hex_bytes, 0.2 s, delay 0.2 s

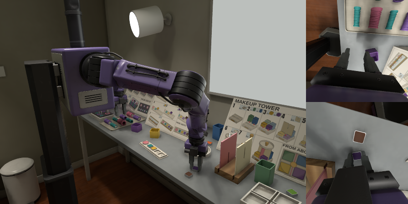R 176 549 811, 0 100 0, -89 0 46, 27. L -234 439 1277, 0 100 0, 84 0 54, 44. Base. Camera 570, -1 28 96, 100 4 0

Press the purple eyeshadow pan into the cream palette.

79E9347987FB810679FFF800800800800800800884800800800
